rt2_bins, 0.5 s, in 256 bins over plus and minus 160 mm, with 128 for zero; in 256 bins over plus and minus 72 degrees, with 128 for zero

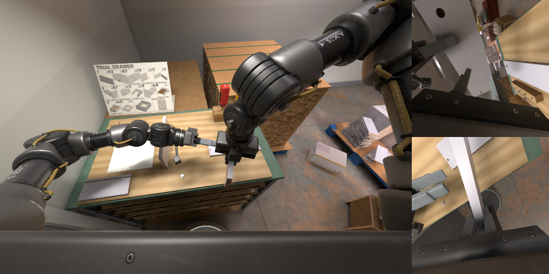R 345 -85 1100, 0 0 -100, -20 -98 0, 15. L 435 -35 1074, -5 -98 -21, 55 14 -82, 42. Base. Head 0 52. Camera 126 0 1514, 61 0 -79, 0 -100 0

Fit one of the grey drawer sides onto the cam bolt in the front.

0 128 128 128 128 128 128 255 144 143 121 161 78 83 157 128 128 128 128 128
